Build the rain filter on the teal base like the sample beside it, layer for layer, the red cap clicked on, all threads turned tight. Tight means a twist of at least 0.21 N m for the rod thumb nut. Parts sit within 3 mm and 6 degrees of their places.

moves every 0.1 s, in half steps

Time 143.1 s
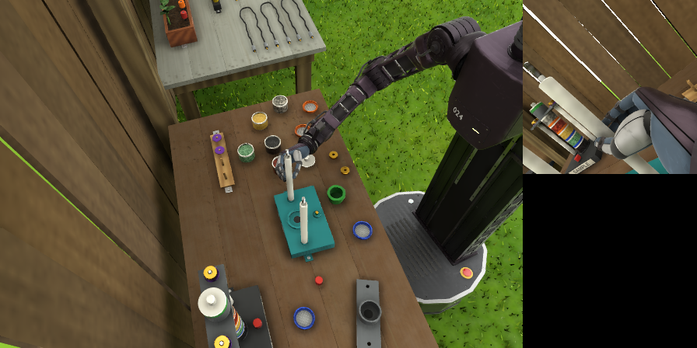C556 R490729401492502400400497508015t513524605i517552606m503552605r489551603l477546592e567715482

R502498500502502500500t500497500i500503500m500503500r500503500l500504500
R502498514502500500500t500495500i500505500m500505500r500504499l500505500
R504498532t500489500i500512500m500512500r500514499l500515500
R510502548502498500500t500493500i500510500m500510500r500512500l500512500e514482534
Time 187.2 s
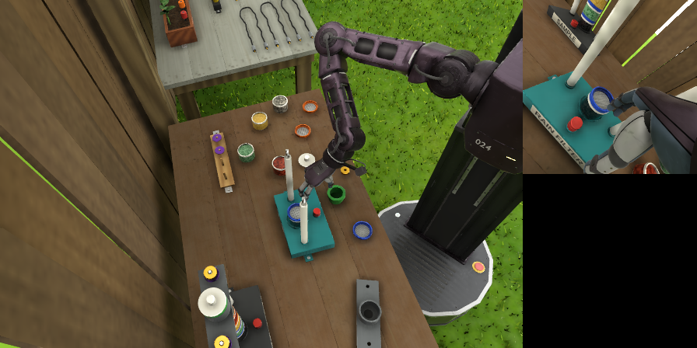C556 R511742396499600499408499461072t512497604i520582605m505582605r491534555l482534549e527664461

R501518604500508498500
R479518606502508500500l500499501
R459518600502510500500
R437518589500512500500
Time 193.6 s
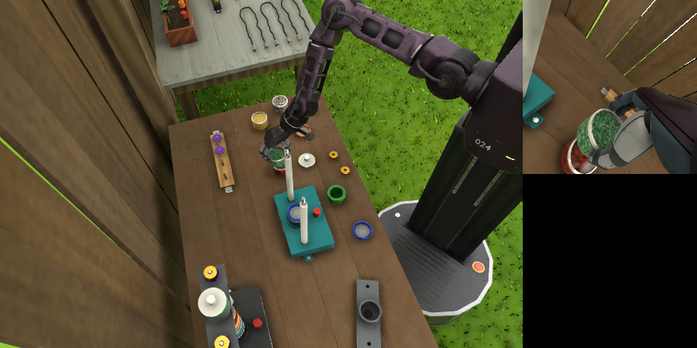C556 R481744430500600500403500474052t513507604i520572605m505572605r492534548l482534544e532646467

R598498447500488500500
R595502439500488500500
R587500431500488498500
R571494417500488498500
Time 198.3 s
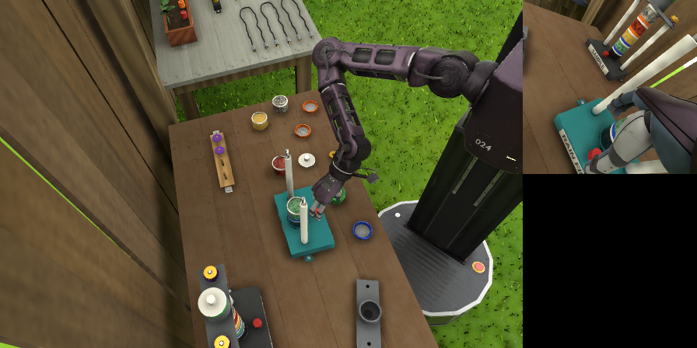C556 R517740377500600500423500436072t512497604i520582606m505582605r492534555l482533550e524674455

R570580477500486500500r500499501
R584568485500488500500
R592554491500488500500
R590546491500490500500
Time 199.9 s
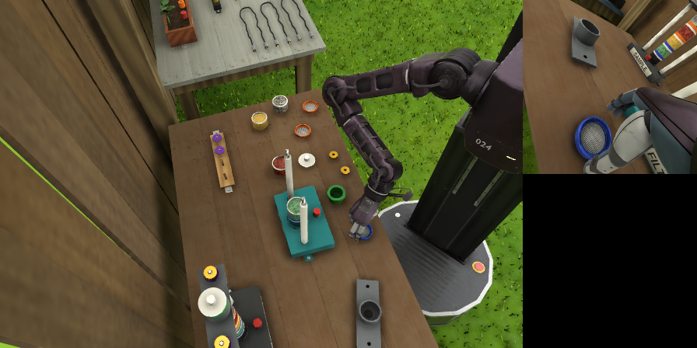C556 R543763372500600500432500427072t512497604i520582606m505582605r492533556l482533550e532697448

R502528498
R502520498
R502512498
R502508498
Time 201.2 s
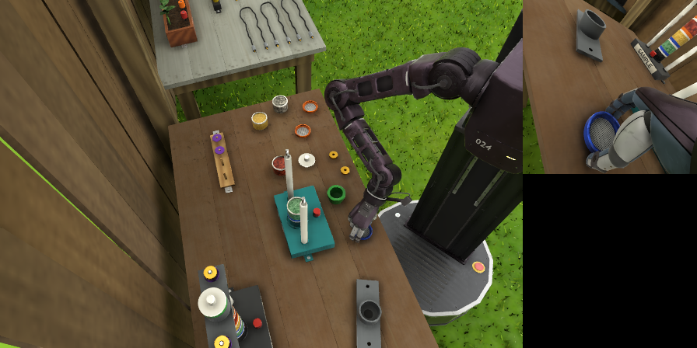C556 R543768372500600500432500427058t513504605i520575606m505574605r492533556l482533550e533699447

Rt500504500i500496500m500495500
Rt500499500i500496500m500499500
Rt500499500i500496500
Ri500496500m500501500
Rt500505500i500500499m500498500
Rt500511500i500499500m500496499r500501498l501500499
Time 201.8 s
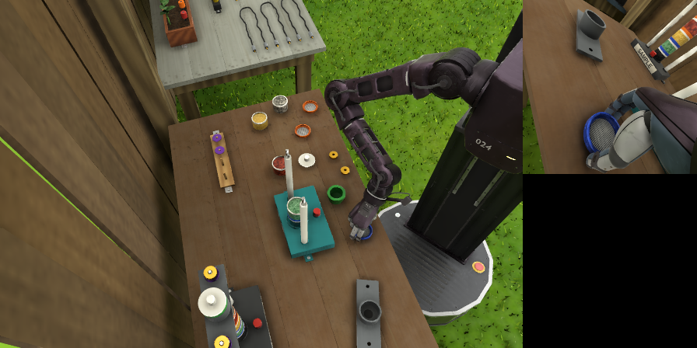C556 R543768372500600500432500427054t513505604i520571605m505572605r492533556l482533550e533699447

Rt501515500i500496500m500493499r500500497l501500498
Rt501512499
R500490500t500512499i499493500m500492499r500500498l501500498e490490498
R498474500r500500498l501500498
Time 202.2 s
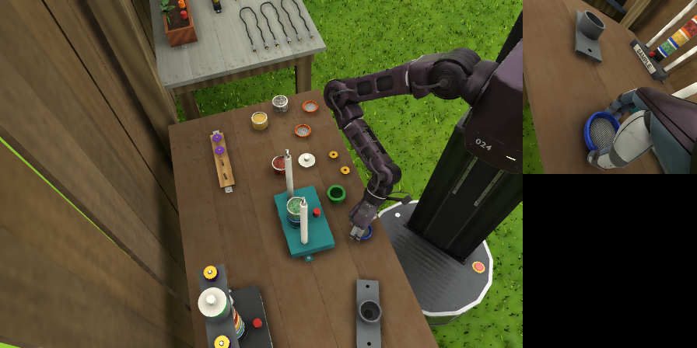C556 R543766372500600500432500427052t513507604i520571605m505571605r492534552l483533547e532699447

R486460500r500500498
R468448502502504500500r500500498l500500498
R446442504500510500500
R428440507500512500500m500493499r500500498l500500498
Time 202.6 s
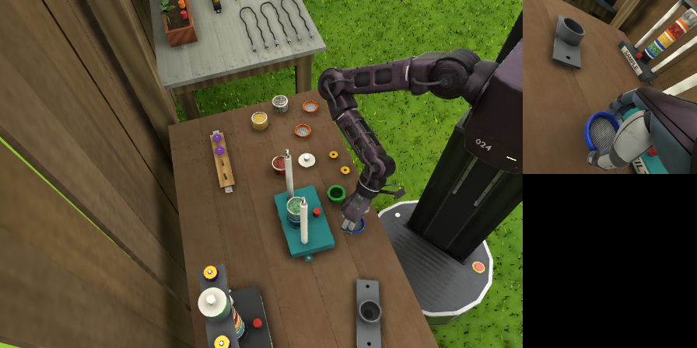C556 R534755373500600500429500430052t513506604i520570606m505571605r492534550l483533545e528691449

R418438507500512500500
R418432507500514500500
R424426511500514502500t501513499r499501498l500501499
R436420519500514502500
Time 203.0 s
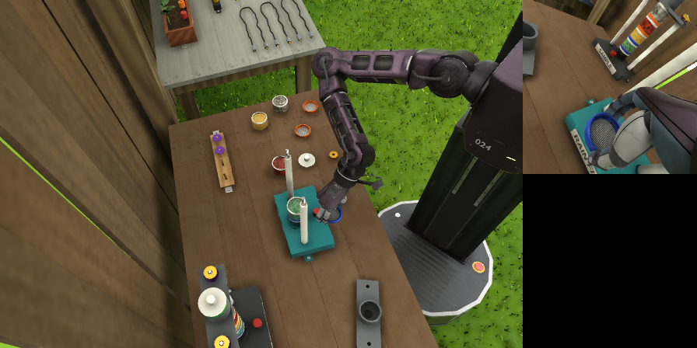C556 R517741375500600500422500437051t513507604i520570606m505571605r492534548l482533544e524677453

R438426525500516500500
R434444525500520500500
R424464521502520500500
R420486513502518500500
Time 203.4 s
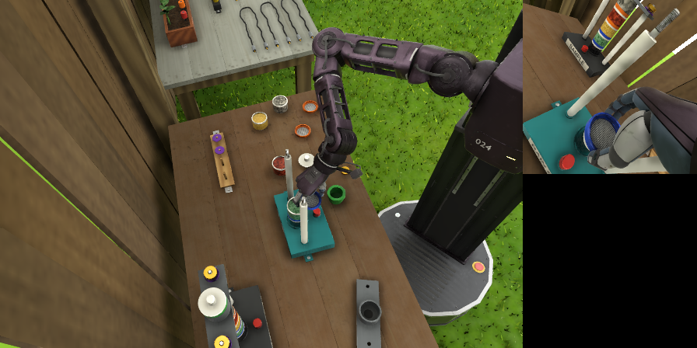C556 R503730380500600500414500448051t513507604i520570606m505571605r491534548l482534543e524666457

R430506507500516502500
R456518500500510502500
R482518500
R496510500500502500500
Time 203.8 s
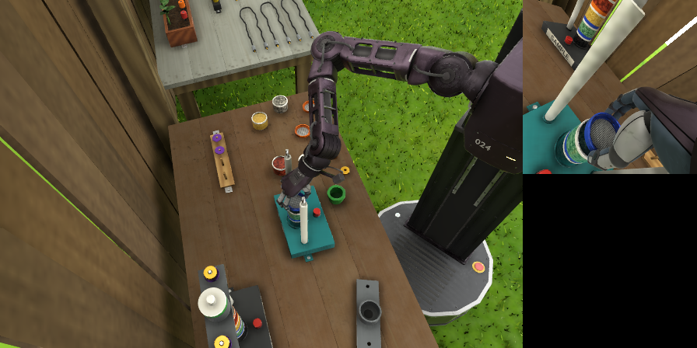C556 R494733381500600500411500454051t513507604i520570606m505571605r491534548l482534543e524668456

hold
hold
hold
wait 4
R504508498496500502500
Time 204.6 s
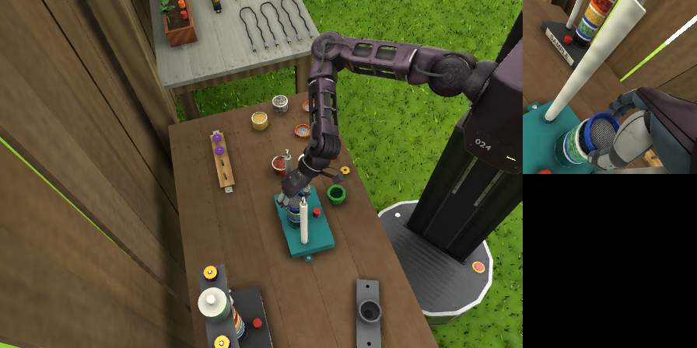C556 R494733381500600500411500454051t513507604i520570606m505571605r491534548l482534543e524668456

R504514496492500504500
R504512496
R502506498
R502508500
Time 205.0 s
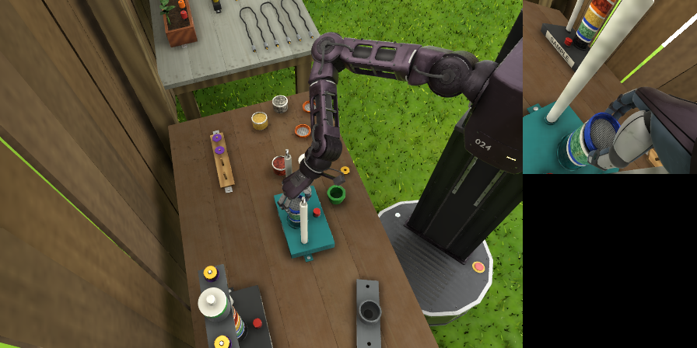C556 R494736381498600497411497454051t513507604i520570606m505571605r491534548l482534543e524669456

R502512500
R502512498
hold
R502502498
Rt499512499r500501499l500501500
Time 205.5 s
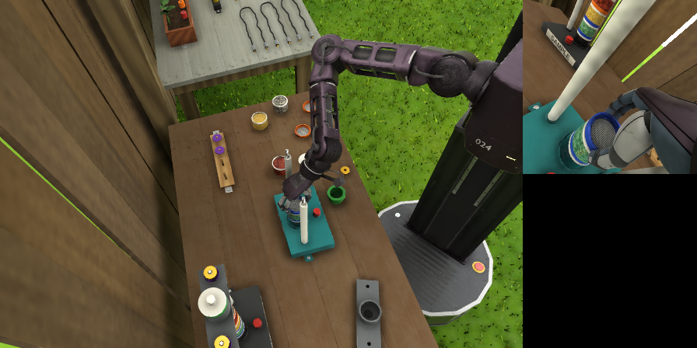C556 R494738381498600497411497454051t513507604i520570606m505571605r491535547l482534543e524670456

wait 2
Rt500506500i500497500m500496500
Rt501500500i501500500m500499500r500499500l500499500
R502502500500502500500t500498500i500502500m500502500
R502498500t500496500i500504500m500504500
R500482498t500491500i499511500m500511500r500500502l500500501
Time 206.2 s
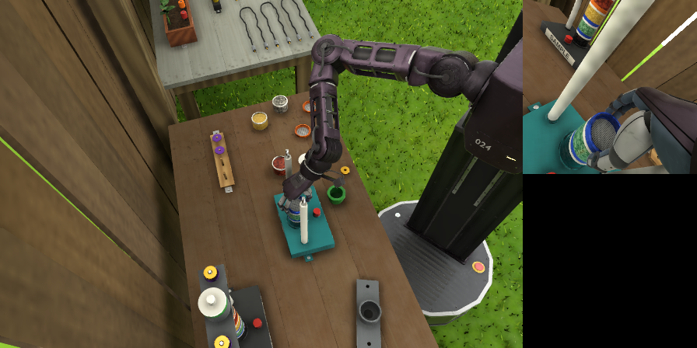C556 R494737381498600496411497455058t513503604i520573606m505574605r492534547l482534543e524670456

R498462494m500509500r500500503l500501503
R490440480500506500500t500495500i500506500r500500506l501499504
R478424468500516500500m500501500l501499502
R466422464502524500500l501498503
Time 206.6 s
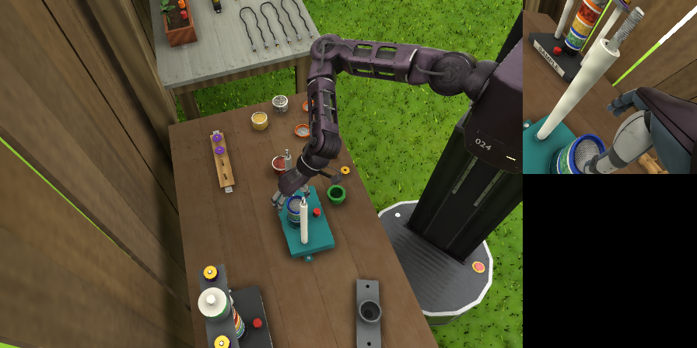C556 R491724376498600497407497462073t513496604i520582606m505582605r492534553l482533547e523669454

R454432474502528500500r500500502e480508460
R446444500500528500500r500500502
R440456533500526500500l500500501
R439468565502524500500
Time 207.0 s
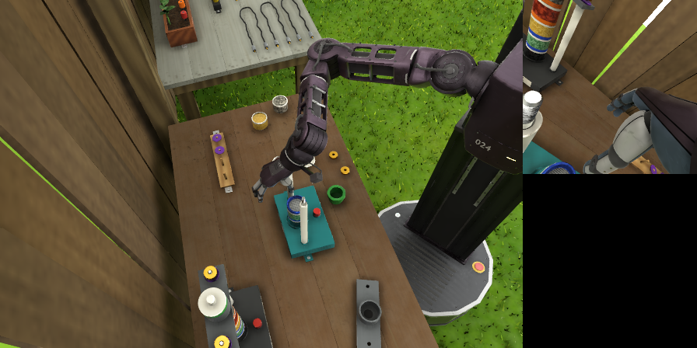C556 R479713379498600498402498481073t513496604i520582606m505582605r492534555l482532549e520668450

R439476585502520500500
R443488597502516500500l500501501
R451496598500514500500
R461504600500514500500
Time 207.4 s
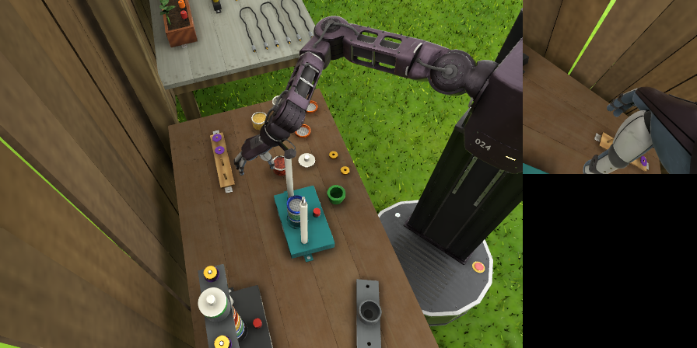C556 R467711399499600498400499493073t513496604i520582606m505582605r492534555l482533550e525659459

R467512604502514502500
R475524606502516500500
R483532604500516500500
R493540602500516500500
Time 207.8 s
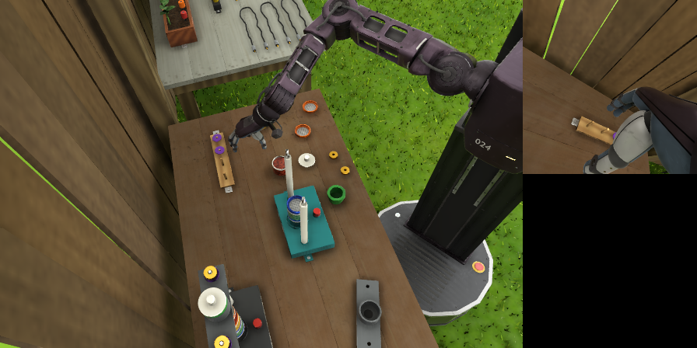C556 R462717422499600499400499504073t513496604i520582606m505582605r492534555l482533550e530649466

R501546600502514500500
R505552596502514500500
R509556596502514500500
R511556598502516500500
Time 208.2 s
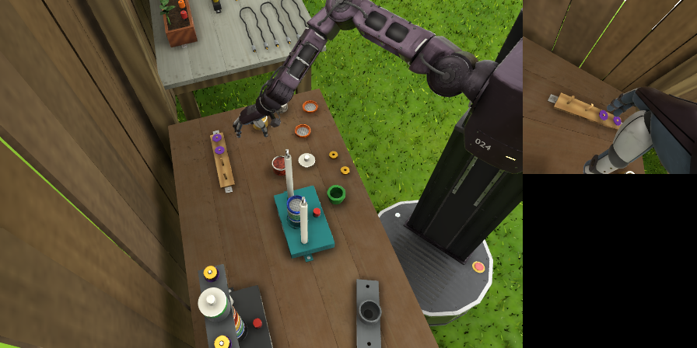C556 R463727440499600500401499513073t513496604i520582606m505582605r492534555l482533550e533645468

R511556596500516498500
R509554596500516498500
R509552596502514500500
R507552598502514500500
